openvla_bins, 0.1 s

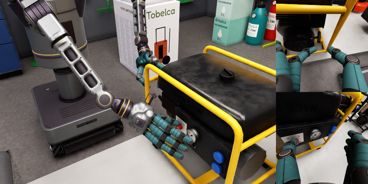R 173 181 1001, 90 43 9, -4 27 -96, 202, tips 0 -121 231, 37 117 235, 0 117 235, -37 117 235. L 98 -46 1486, 22 90 -39, -96 12 -27, 44, tips 0 38 232, 37 -161 209, 0 -35 235, -37 -165 206. Camera 1195, -6 -84 -53

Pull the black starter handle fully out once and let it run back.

128 128 128 128 128 128 255 128 128 128 128 128 128 128 128 128 128 128 128 128 128 128 128 128 128 56 128 128 128 128 128 128 128 128 128 128 128 128
